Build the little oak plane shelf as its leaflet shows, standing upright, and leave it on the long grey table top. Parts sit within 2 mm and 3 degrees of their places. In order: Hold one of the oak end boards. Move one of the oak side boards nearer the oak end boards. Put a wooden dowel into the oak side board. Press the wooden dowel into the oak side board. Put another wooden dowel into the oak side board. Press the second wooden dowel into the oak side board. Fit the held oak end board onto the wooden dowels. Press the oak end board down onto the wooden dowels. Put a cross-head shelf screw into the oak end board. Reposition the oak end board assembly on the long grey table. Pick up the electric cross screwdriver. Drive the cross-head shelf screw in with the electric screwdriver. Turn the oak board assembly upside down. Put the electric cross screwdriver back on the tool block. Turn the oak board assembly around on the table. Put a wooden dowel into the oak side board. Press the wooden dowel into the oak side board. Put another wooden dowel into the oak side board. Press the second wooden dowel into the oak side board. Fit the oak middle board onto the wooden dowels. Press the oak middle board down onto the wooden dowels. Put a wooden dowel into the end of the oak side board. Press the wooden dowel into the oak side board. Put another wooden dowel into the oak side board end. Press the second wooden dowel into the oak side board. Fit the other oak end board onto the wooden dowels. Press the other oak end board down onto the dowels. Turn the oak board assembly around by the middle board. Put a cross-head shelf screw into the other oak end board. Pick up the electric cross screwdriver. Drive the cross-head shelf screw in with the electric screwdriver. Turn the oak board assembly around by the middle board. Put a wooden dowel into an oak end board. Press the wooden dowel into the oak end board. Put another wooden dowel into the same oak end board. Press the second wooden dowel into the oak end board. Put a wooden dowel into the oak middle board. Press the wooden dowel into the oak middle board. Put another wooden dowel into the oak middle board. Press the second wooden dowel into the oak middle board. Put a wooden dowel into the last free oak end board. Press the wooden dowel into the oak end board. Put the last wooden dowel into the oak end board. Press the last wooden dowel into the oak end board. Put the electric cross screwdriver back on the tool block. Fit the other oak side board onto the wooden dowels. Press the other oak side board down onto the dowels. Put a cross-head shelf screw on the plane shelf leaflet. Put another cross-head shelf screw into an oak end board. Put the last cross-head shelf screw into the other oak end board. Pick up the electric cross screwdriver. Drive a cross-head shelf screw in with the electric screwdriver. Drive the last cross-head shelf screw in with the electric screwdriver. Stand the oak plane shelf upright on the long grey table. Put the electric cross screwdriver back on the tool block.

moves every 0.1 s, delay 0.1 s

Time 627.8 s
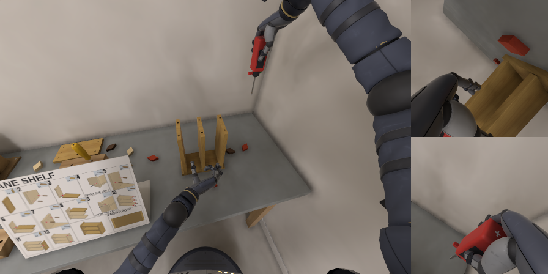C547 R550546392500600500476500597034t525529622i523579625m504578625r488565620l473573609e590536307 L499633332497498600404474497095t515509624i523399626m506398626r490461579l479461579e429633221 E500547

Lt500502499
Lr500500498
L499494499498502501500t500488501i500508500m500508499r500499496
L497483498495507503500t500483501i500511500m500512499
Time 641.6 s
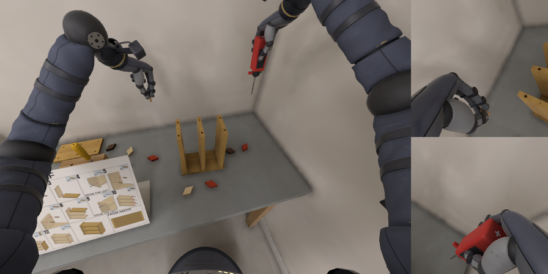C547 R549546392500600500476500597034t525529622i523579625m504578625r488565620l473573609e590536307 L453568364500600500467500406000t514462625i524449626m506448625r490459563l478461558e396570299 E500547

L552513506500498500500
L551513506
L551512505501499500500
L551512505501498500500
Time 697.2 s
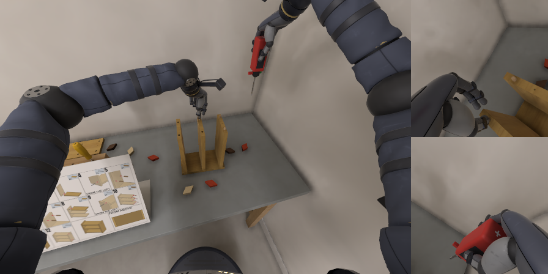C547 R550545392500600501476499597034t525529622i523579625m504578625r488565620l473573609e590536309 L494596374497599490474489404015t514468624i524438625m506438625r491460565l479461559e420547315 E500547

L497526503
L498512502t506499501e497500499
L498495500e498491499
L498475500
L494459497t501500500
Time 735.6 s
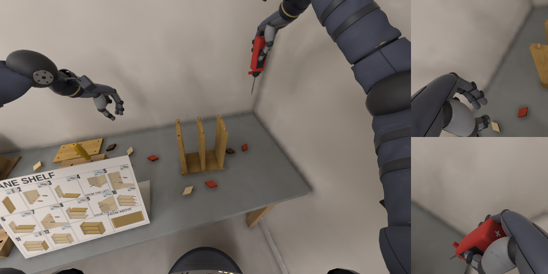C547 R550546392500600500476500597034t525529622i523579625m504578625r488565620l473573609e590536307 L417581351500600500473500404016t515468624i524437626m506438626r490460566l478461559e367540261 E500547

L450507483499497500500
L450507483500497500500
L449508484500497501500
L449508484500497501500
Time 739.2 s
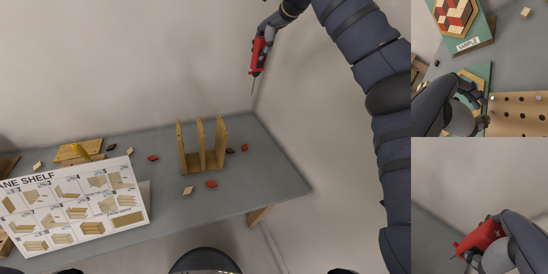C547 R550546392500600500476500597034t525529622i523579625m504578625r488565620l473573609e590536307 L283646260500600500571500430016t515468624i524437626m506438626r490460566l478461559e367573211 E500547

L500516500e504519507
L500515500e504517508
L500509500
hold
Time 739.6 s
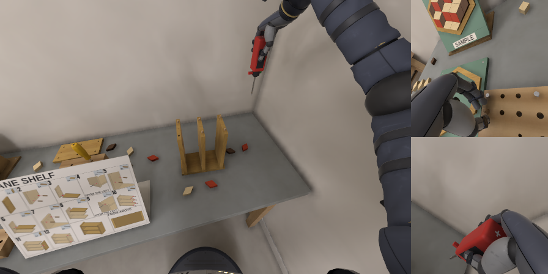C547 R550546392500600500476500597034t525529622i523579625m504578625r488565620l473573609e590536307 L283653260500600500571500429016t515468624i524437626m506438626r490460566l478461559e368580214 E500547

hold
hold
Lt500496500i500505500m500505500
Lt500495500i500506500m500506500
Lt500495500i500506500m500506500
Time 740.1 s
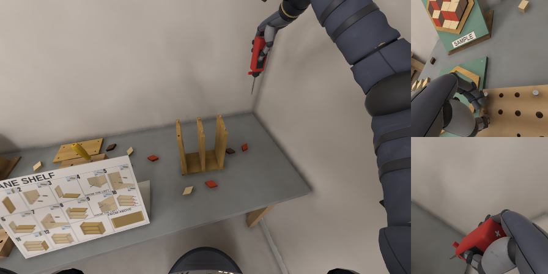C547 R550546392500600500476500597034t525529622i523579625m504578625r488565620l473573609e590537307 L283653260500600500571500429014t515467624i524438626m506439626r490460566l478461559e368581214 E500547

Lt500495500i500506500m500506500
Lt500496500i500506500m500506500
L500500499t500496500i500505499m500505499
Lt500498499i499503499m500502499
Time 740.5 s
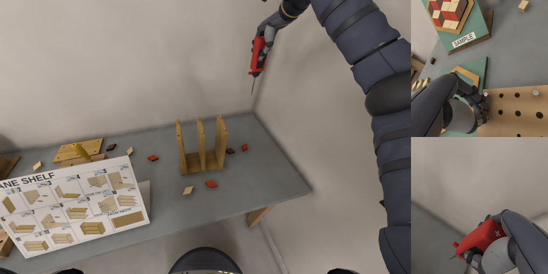C547 R550546392500600500476500597034t525529622i523579625m504578625r488565620l473573609e590537307 L283653260500600500571500429001t515462625i524446626m507446626r490460566l478461559e368581214 E500547

Lr500500499l501500499
Lr500500498
Ll500500498
hold
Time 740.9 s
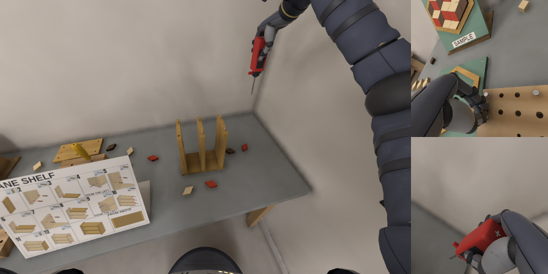C547 R550546392500600500476500597034t525529622i523579625m504578625r488565620l473573609e590537307 L283653260500600500571500429000t515462624i524447626m507448625r490460565l479461559e368581214 E500547

hold
hold
hold
L500500499
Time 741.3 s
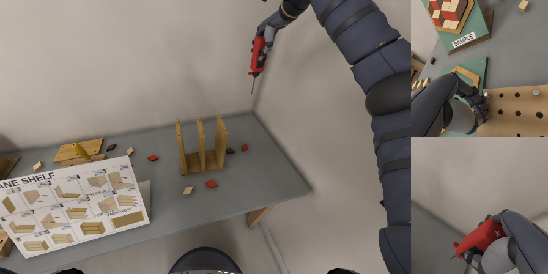C547 R550546392500600500476500597034t525529622i523579625m504578625r488565620l473573609e590537307 L283653260500600500571500429000t515461624i524447626m507448625r490460564l478461557e368581214 E500547

hold
hold
L500496499
L500492499
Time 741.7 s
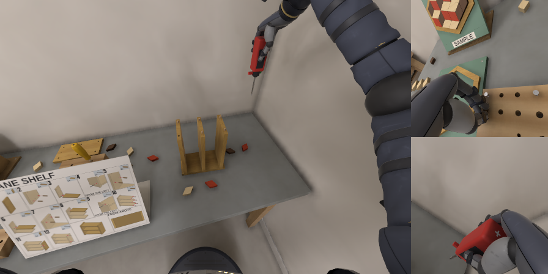C547 R550546392500600500476500597034t525529622i523579625m504578625r488565620l473573609e590537307 L283653260500600500571500429000t515461624i524447626m507448625r490460564l478461557e368581214 E500547

L501490500e501499494
L500488500e501500495
L500484499e500495493
L501478501500501500500
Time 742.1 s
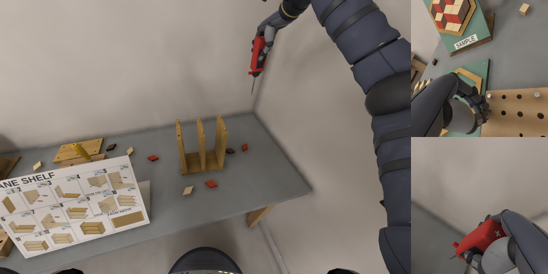C547 R550546392500600500476500597034t525529622i523579625m504578625r488565620l473573609e590536307 L283649260500600500571500430000t515461624i524447626m507448625r490460564l478461557e369580212 E500547

L507471511500505500500
L514465522500509500500
L519465531500512500500
L523468537500515499500
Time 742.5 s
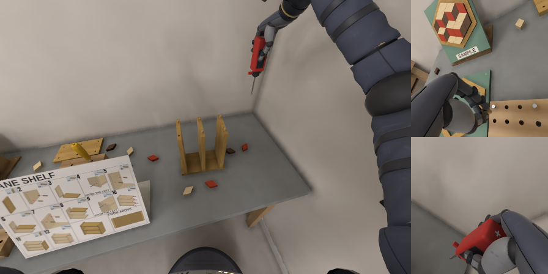C547 R550546392500600500476500597034t525529622i523579625m504578625r488565620l473573609e590536307 L286637265499600500566501425000t515461624i524447626m507448625r490460564l478461557e368574208 E500547

L524470540500517499500
L524471539500516500500
L524470539500516500500
L524470539500516499500
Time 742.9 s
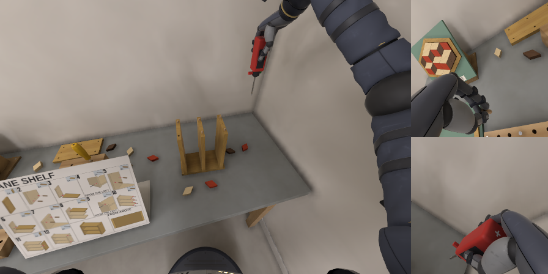C547 R550546392500600500476500597034t525529622i523579625m504578625r488565620l473573609e590536307 L296623282499600500546500411000t515461624i524447626m507448625r490460564l478461557e366569210 E500547

L524470539500516499500
L523470539500516500500
L523470539500517500500
L524470539500516500500
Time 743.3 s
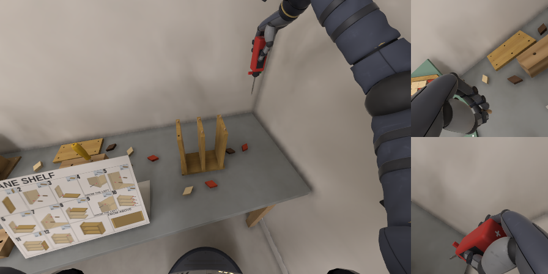C547 R550546392500600500476500597034t525529622i523579625m504578625r488565620l473573609e590537307 L306610299499600500523500403000t515461624i524447626m507448625r490460564l478461557e363564218 E500547

L527471537500515500500
L532473535500514499500
L538477531500512499500
L543480526501510500500
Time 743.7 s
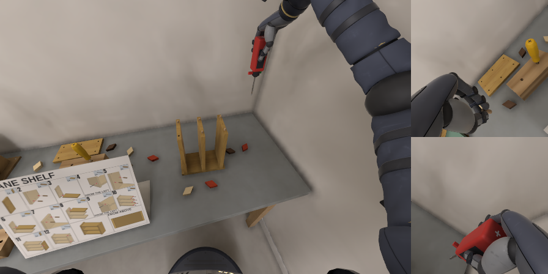C547 R550546392500600500476500597034t525529622i523579625m504578625r488565620l473573609e590536307 L319597316500600499499499400000t515461624i524447626m507448625r490460564l478461557e361557229 E500547

L547485520501507500500
L550489515500505499500
L552491513500503499500
L553491513500503500500
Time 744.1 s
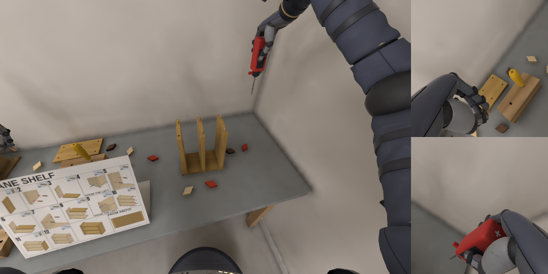C547 R550546392500600500476500597034t525529622i523579625m504578625r488565620l473573609e590536307 L339591326499600500487500401000t515461624i524447626m507448625r490460564l478461557e361556230 E500547

L553492512500503500500
L553492512500503499500
L553492512500503499500
L553491513500503500500
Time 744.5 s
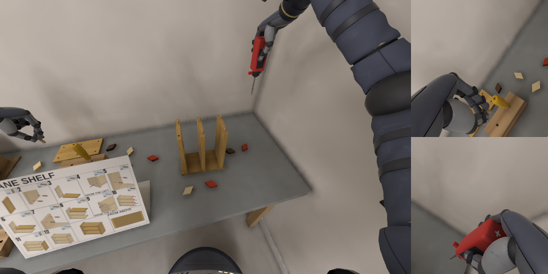C547 R550546392500600500476500597034t525529622i523579625m504578625r488565620l473573609e590536307 L363587332499600499483499401000t515461624i524447626m507448625r490460564l478461557e361555231 E500547

L553492513500503500500
L553492513500504499500
L552491512501504499500
Re500500499 L552492512501503500500e503484525
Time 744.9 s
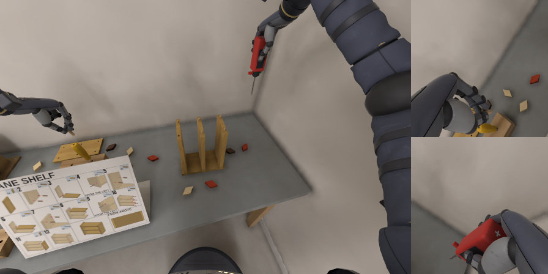C547 R550546392500600500476500597034t525529622i523579625m504578625r488565620l473573609e590536307 L386583338499600499478499402000t515461624i524447626m507448625r490460564l478461557e361551239 E500547

L553492512500503500500
L553490512500503500500
L553493511500503499500
L553493511500502499500
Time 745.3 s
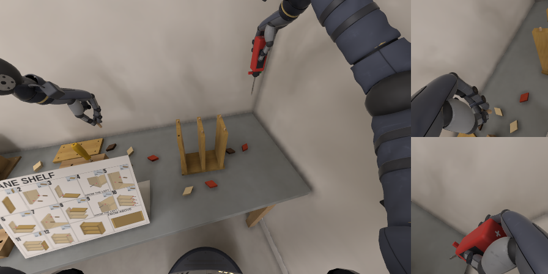C547 R550546392500600500476500597034t525529622i523579625m504578625r488565620l473573609e590536307 L410580344499600500474499404000t515461624i524447626m507448625r490460564l478461557e363543252 E500547

L554496508500502500500e515479534
L554498505e517480533
L554501502e519482532
L555504498e522482532
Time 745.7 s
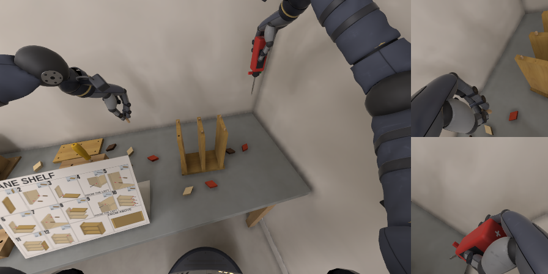C547 R550546392500600500476500597034t525529622i523579625m504578625r488565620l473573609e590536307 L434578348499600500471499404000t515461624i524447626m507448625r490460564l478461557e370534267 E500547

L554506496500499499500
L554508494500498499500
L553509493501498500500
L550511493501498500500e534489532
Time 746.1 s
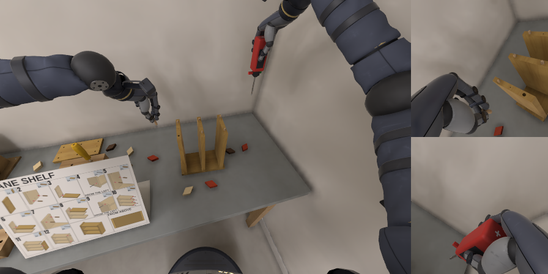C547 R550546392500600500476500597034t525529622i523579625m504578625r488565620l473573609e590536307 L458581346500600499472499404000t515461624i524447626m507448625r490460564l478461557e381527282 E500547

L534519496e526497524
L516527497e513507515
L504519498
L499507499
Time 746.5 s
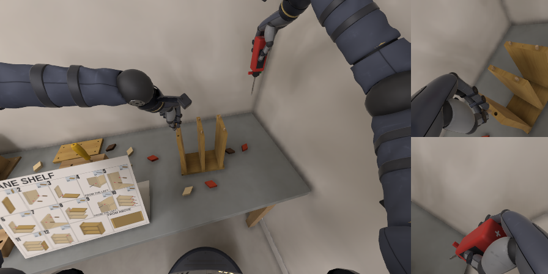C547 R549546392500600500476500597034t525529622i523579625m504578625r488565620l473573609e590536307 L473589345499600500474500403000t515461624i524447626m507448625r490460564l478461557e391526293 E500547

hold
hold
hold
hold
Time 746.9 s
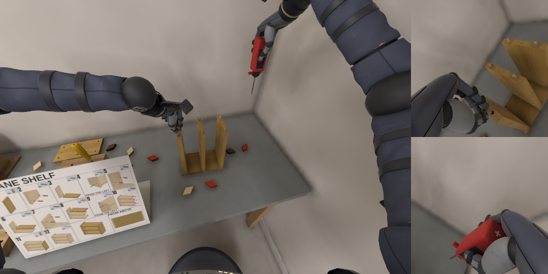C547 R550546392500600500476500597034t525529622i523579625m504578625r488565620l473573609e590537307 L474591345500600500474500403000t515461624i524447626m507448625r490460564l478461557e392527294 E500547

hold
L499499500
hold
hold
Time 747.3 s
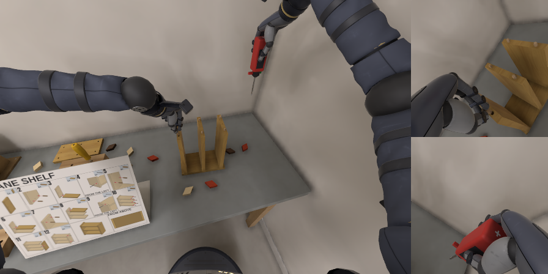C547 R550546392500600500476500597034t525529622i523579625m504578625r488565620l473573609e590537307 L474591345500600500474500403000t515461624i524447626m507448625r490460564l478461557e392527293 E500547

hold
L501501499
L501502498
hold
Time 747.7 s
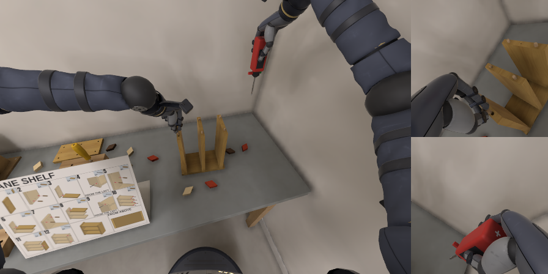C547 R550546392500600500476500597034t525529622i523579625m504578625r488565620l473573609e590537307 L474591345500600500474500403000t515461624i524447626m507448625r490460564l478461557e392527294 E500547

L500501499
hold
hold
L499499500
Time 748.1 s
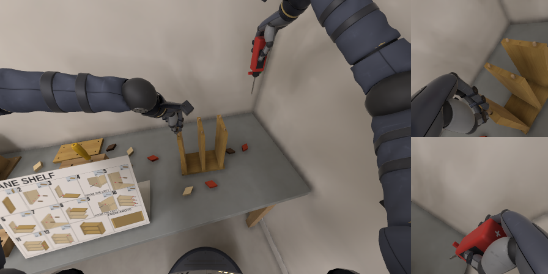C547 R550546392500600500476500597034t525529622i523579625m504578625r488565620l473573609e590537307 L474592344500600500474500403000t515461624i524447626m507448625r490460564l478461557e392528294 E500547

hold
L499501500
L499502500
L500503499
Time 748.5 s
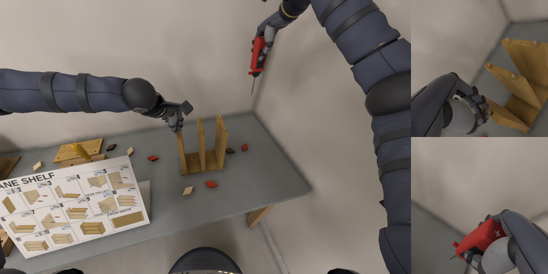C547 R550546392500600500476500597034t525529622i523579625m504578625r488565620l473573609e590537307 L474592345500600500474500403000t515461624i524447626m507448625r490460564l478461557e392528294 E500547

L500503499
L501502499
L501501500
L501501500
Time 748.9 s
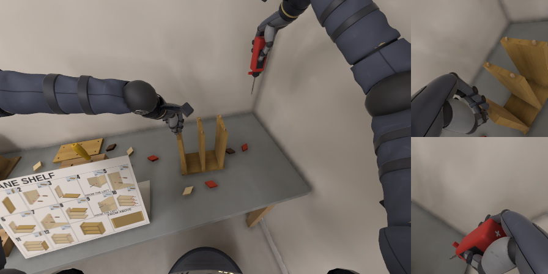C547 R550546392500600500476500597034t525529622i523579625m504578625r488565620l473573609e590537307 L474593345500600500474500403000t515461624i524447626m507448625r490460564l478461557e392528294 E500547

L500502500
hold
hold
hold
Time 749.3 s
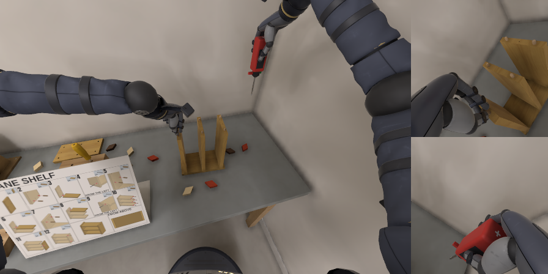C547 R550546392500600500476500597034t525529622i523579625m504578625r488565620l473573609e590537307 L474593345500600500474500403000t515462624i524447626m506449625r490460564l478461557e393529295 E500547

Li500501500m500499500
Lt500502500i500497500m500495500r500500501l501500501
Lt500505500i500492499m500491500r500500502l501500502
Lt500506500i500491499m500491500
Lt500505500i500493500
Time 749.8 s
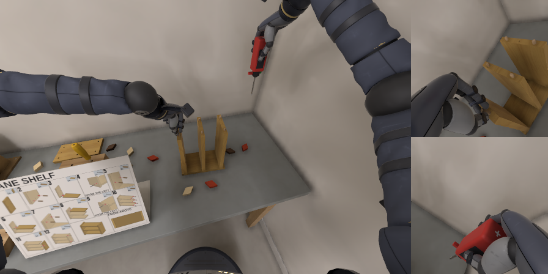C547 R550546392500600500476500597034t525529622i523579625m504578625r488565620l473573609e590537307 L474594345500600500474500403004t515464624i524444625m506444625r490460565l479461558e392529295 E500547

hold
hold
hold
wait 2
L501494502498500500500
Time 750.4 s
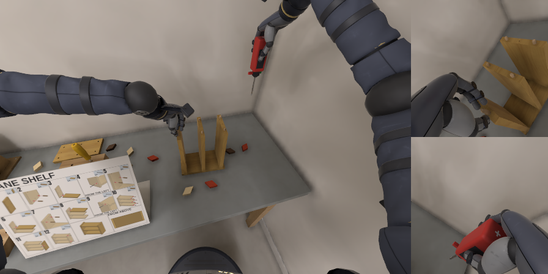C547 R550546392500600500476500597034t525529622i523579625m504578625r488565620l473573609e590537307 L474594345500600500474500403015t515468624i524438625m506438625r490460566l479461559e392529295 E500547

L501489504496500501500
L502491507495500502500
L502497509493500502500
L502503508494500502500
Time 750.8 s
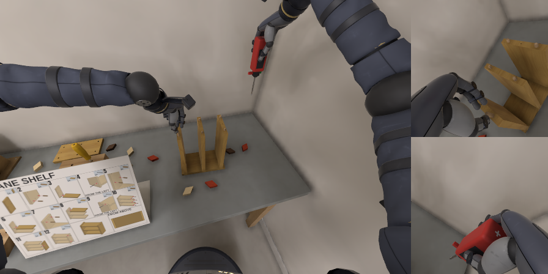C547 R550546392500600500476500597034t525529622i523579625m504578625r488565620l473573609e590537307 L475591347498600495474495404015t515468624i524438625m506438625r490460566l479461559e395527295 E500547

L501507505497500501500
L500508501
L499509500
L499512500t500499500e502502502
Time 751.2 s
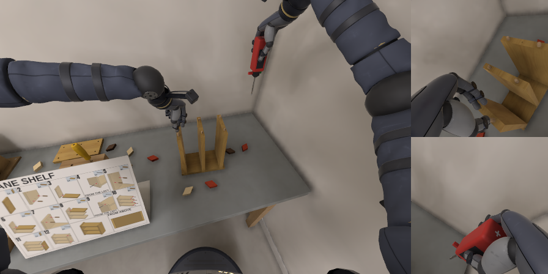C547 R550546392500600500476500597034t525529622i523579625m504578625r488565620l473573609e590537307 L475592349497599489474489404016t515469624i524438625m506438625r490460566l479461559e397528298 E500547

L499515500
L499517501
L499520501
L498522501t502498501
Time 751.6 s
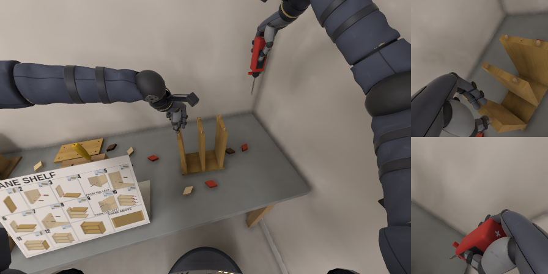C547 R550546392500600500476500597034t525529622i523579625m504578625r488565620l473573609e590537308 L475594350497599490474489404016t514469624i524438625m506438625r490460566l479461559e398528299 E500547

L497524501
L497527502t504497501
L497529502
L496528502t505497501
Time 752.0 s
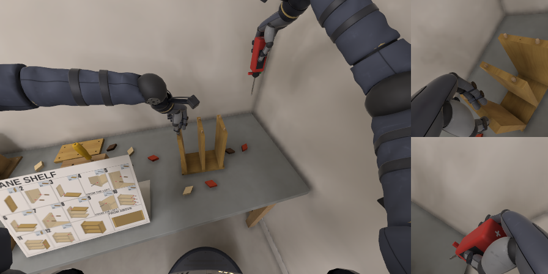C547 R549546392500600501476499597034t525529622i523579625m504578625r488565620l473573609e590537309 L476596351497599490474489404017t512470624i524438625m506438625r490460566l479461559e398530301 E500547

hold
L496526502t506496501
Lt507496501
hold
Lt508495500
R499503506 L499503505m500499500
